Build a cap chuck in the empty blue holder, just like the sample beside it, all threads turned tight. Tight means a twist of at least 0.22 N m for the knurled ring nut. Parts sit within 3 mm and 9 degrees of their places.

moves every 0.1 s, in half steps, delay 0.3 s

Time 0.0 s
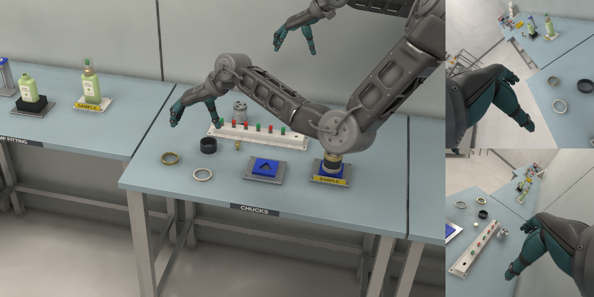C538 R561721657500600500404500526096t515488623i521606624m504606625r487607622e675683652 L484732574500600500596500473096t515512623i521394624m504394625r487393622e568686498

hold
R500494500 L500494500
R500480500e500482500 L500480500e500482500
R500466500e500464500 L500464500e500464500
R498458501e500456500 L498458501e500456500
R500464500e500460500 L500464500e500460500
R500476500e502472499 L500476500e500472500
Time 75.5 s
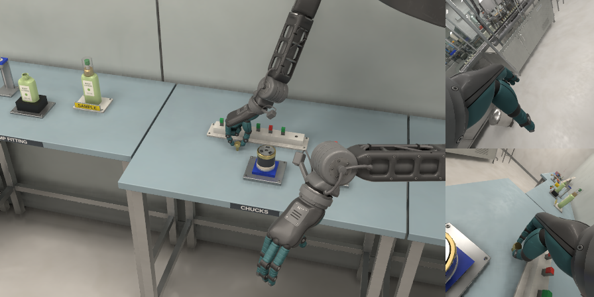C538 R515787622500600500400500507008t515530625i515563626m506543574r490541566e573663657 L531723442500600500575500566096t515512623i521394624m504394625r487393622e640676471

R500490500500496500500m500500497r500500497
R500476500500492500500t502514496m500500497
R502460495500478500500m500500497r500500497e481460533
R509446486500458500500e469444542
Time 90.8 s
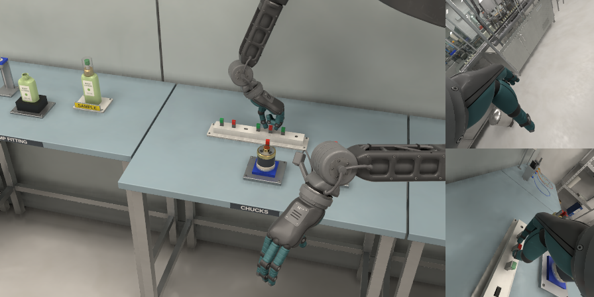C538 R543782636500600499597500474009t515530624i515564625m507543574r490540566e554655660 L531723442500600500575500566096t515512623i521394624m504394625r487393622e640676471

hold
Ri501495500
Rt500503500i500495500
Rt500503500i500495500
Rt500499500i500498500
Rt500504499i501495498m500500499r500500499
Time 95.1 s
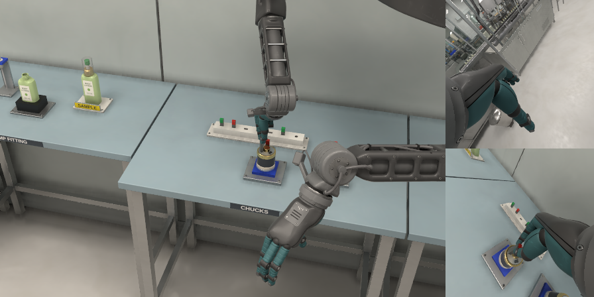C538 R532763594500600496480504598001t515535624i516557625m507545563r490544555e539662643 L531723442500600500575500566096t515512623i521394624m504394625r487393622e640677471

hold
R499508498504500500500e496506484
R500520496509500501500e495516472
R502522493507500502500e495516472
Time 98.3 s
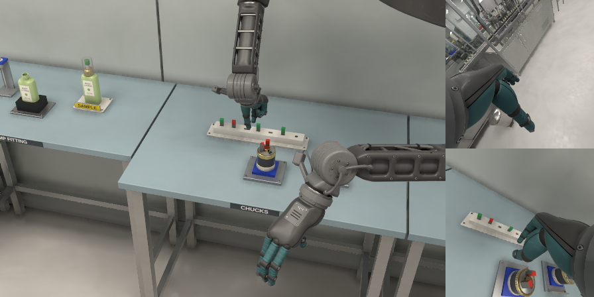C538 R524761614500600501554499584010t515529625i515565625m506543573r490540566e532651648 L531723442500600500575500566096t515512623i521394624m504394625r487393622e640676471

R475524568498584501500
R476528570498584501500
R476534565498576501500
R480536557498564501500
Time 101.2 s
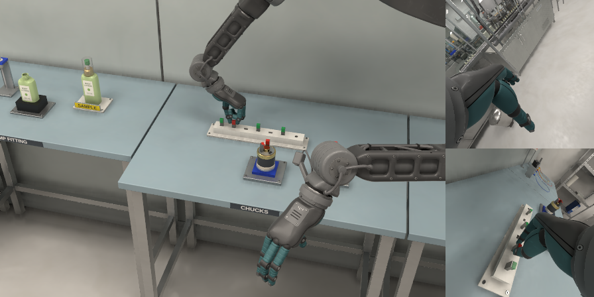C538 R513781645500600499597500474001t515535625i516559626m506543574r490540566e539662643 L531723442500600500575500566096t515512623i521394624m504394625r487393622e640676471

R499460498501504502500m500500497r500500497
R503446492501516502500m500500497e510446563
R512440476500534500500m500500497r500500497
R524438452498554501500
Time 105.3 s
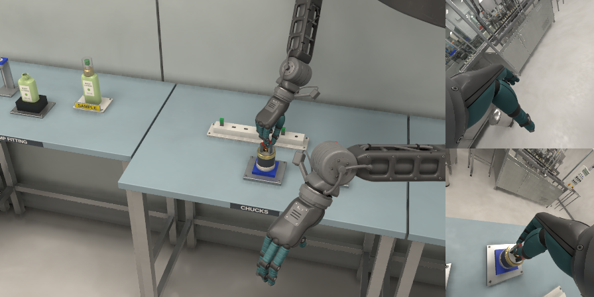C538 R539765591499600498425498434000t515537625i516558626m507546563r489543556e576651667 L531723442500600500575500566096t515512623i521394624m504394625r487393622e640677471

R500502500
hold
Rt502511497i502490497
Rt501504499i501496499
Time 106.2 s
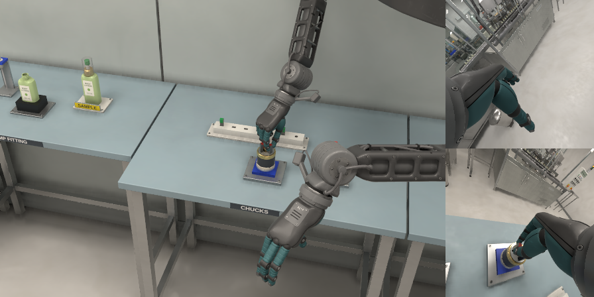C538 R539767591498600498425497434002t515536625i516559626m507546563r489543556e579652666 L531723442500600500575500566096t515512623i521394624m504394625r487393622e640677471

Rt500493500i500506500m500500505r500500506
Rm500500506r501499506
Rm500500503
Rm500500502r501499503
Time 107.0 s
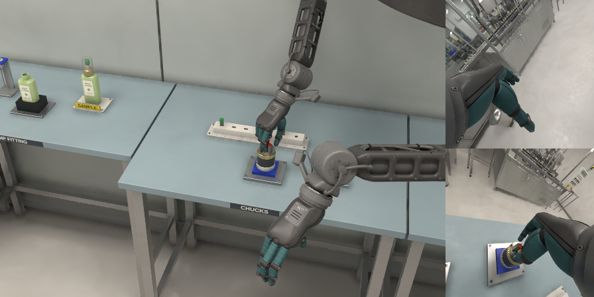C538 R539767591498600498425497434020t515523625i515571626m507544570r490540565e579652666 L531723442500600500575500566096t515512623i521394624m504394625r487393622e640677471

R498452501e474462521
R498430501e464446529
R498418501e465436531
R502420499e468438528
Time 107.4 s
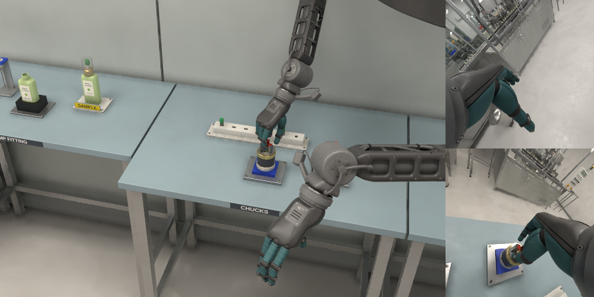C538 R539764591498600498425497434020t515523625i515571626m507544573r490540566e578650668 L531723442500600500575500566096t515512623i521394624m504394625r487393622e640677471

R502436499e475450518
R502458499
R500480500
R500494500
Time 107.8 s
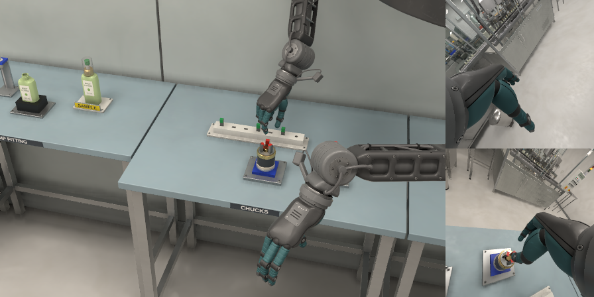C538 R539748592498600498425497434020t515523625i515571626m507544574r490540566e571638674 L531723442500600500575500566096t515512623i521394624m504394625r487393622e640676471

hold
hold
hold
hold
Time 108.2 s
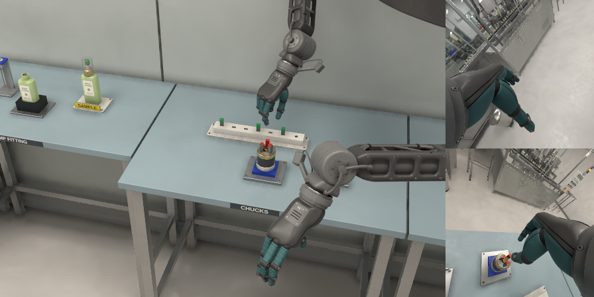C538 R539742592498600498425497434020t515523625i515571626m507544574r490540566e568633675 L531723442500600500575500566096t515512623i521394624m504394625r487393622e640676471

hold
hold
hold
hold
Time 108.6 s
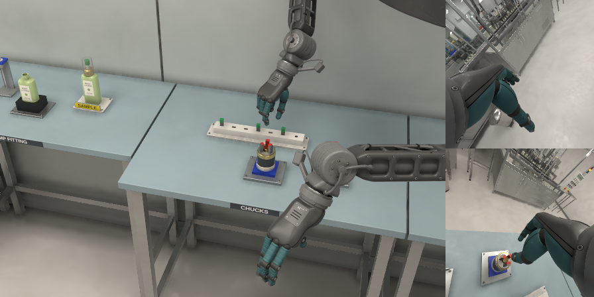C538 R539742592498600498425497434020t515523625i515571626m507544574r490540566e569633675 L531723442500600500575500566096t515512623i521394624m504394625r487393622e640676471

hold
hold
hold
hold
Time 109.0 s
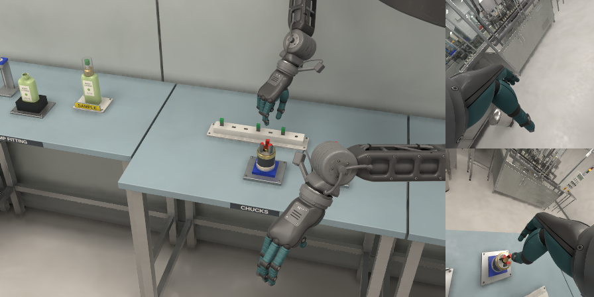C538 R539742592498600498425497434020t515523625i515571626m507544574r490540566e569633675 L531723442500600500575500566096t515512623i521394624m504394625r487393622e640676471

done
